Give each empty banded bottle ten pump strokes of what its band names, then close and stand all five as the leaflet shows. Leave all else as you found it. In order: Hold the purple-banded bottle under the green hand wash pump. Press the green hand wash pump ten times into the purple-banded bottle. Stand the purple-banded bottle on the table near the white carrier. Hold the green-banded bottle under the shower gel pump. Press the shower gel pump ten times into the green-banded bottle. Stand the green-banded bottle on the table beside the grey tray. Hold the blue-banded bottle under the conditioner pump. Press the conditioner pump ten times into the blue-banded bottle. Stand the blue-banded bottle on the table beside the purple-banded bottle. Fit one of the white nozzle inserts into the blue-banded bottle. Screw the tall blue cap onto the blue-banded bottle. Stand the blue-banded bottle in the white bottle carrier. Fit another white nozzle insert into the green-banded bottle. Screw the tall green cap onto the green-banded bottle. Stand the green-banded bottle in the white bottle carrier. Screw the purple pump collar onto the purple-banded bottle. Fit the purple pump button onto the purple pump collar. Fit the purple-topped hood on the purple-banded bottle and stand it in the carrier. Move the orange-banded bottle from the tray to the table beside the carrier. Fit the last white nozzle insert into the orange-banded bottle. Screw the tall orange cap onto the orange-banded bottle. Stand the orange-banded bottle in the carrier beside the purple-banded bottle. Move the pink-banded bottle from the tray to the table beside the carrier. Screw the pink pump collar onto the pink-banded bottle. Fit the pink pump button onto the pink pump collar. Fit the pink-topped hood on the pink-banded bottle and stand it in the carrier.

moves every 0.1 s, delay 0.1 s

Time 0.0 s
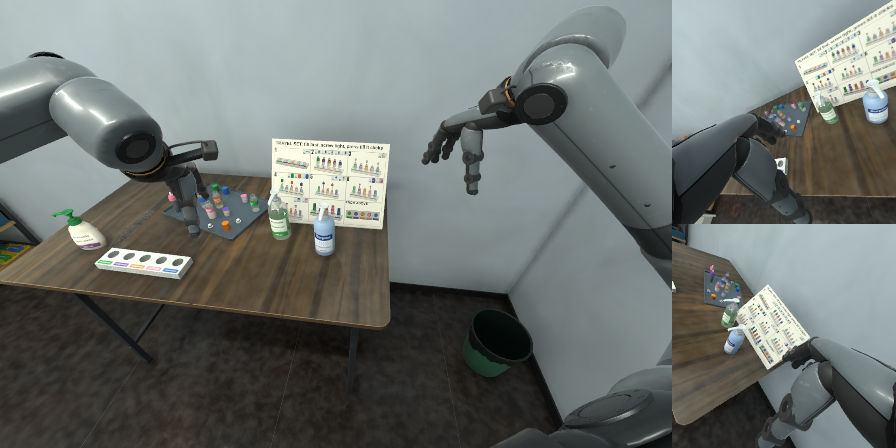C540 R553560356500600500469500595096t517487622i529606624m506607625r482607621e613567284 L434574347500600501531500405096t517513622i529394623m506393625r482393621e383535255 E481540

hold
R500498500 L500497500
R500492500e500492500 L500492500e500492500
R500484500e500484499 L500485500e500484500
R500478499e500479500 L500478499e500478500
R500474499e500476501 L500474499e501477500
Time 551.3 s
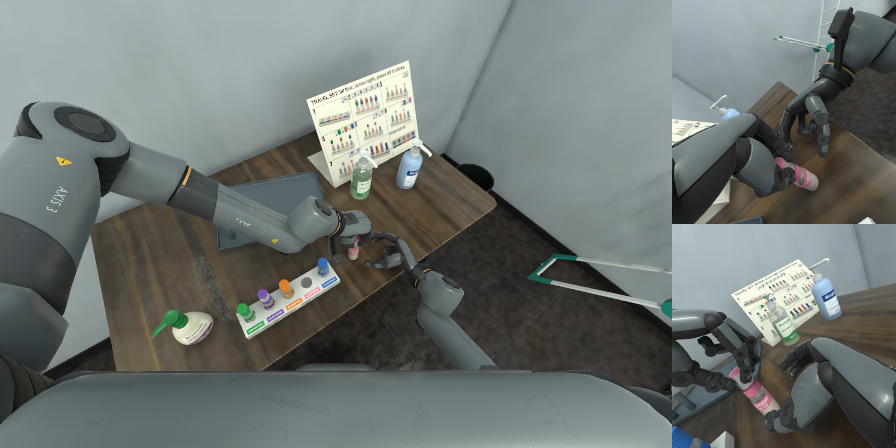C557 R526668334412541524527500596062t517507623i527586625m506586625r487540567e581615221 L514655335502600507413505451011t517466623i524444624m506434624r486457556e421554309 E500557

hold
L500504500
L500508500
L500511499i500503499m500516493
L499513500
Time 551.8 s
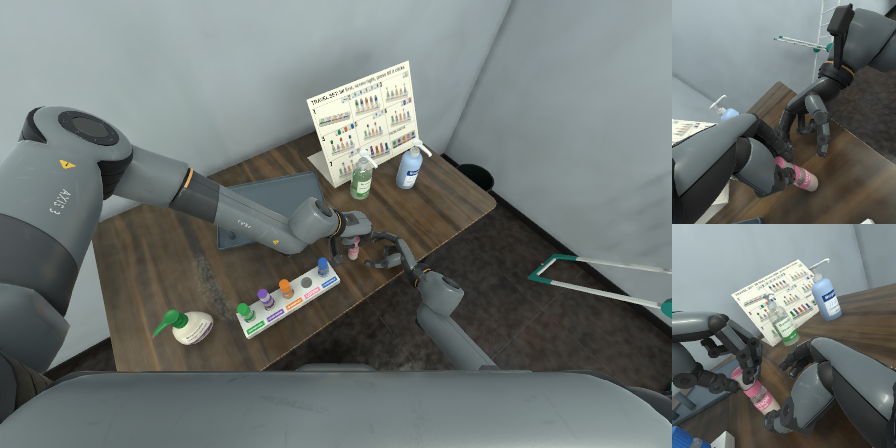C557 R526668334412541524527500596062t517507623i527586625m506586625r487540567e581615221 L514656335502600508413506451010t517466623i524444624m506434624r486457556e421555309 E500557

hold
L498510500t502480493i499507497m500511497
L498506500
L498501500
R500500501 L499497500
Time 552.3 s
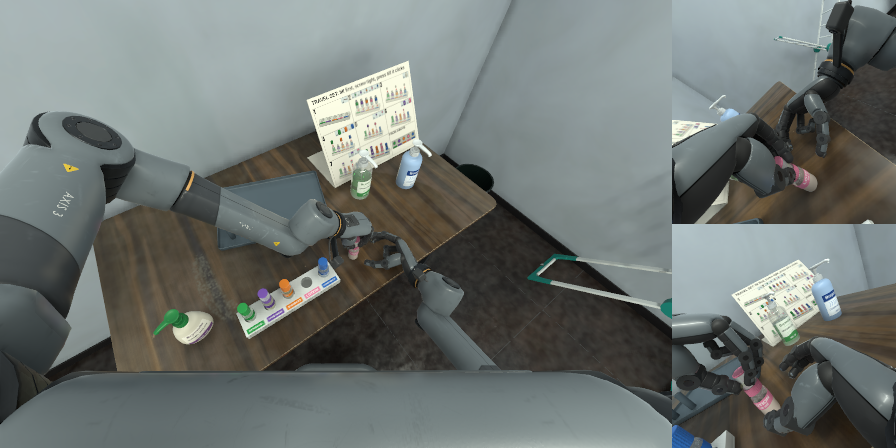C557 R526668334412541524527500596062t517507623i527586625m506586625r487540567e581615222 L514656335502600508413506451010t517466623i524445623m506434623r486457556e421556309 E500557

L499494500
L500494500500500500500t502484494i500504498
Lt501488496i500502499m500511497
hold
L500500500
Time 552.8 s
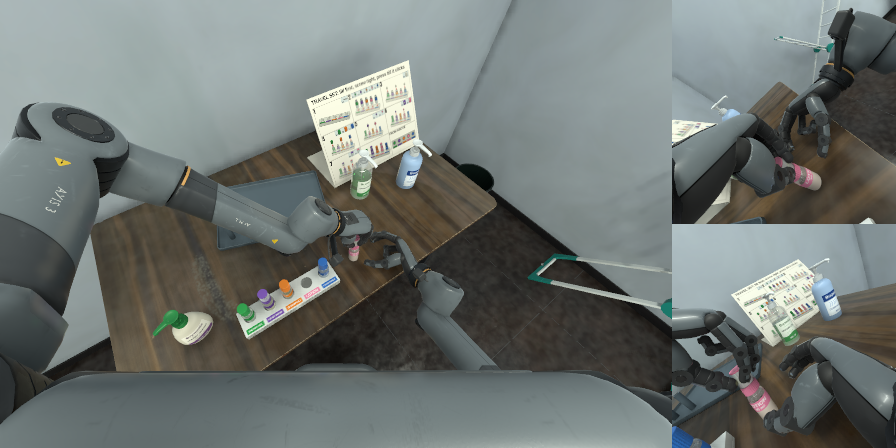C557 R525668334412541524526500596062t517507623i527586625m506586625r487540567e581615221 L513654335502600508413505451010t517466623i524445623m506433625r486457556e421553309 E500557

Lm500511496
hold
hold
hold
hold
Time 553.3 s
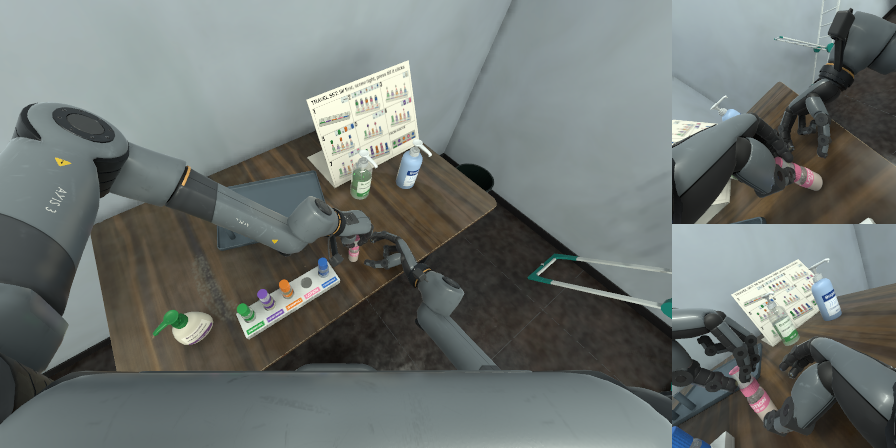C557 R525668334412541524527500596062t517507623i527586625m506586625r487540567e581615221 L513654335502600508413505451011t517466623i524444623m506433625r486457556e421553309 E500557

hold
hold
hold
hold
hold
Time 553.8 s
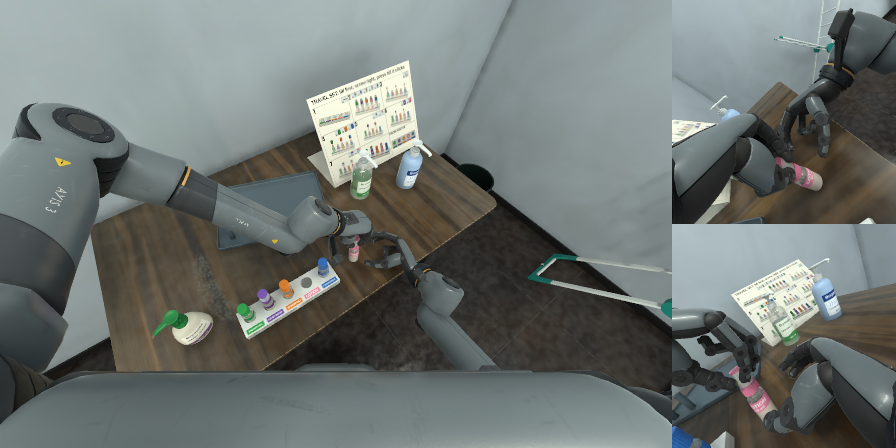C557 R525668334412541524527500596062t517507623i527586625m506586625r487540567e581615221 L513654335502600508413505451011t517466623i524444623m506433625r486457556e421553309 E500557

hold
L500492500
L500484500500501500500e501483502
L498480498501506500500e498479501
L496481494502513500500e493480498
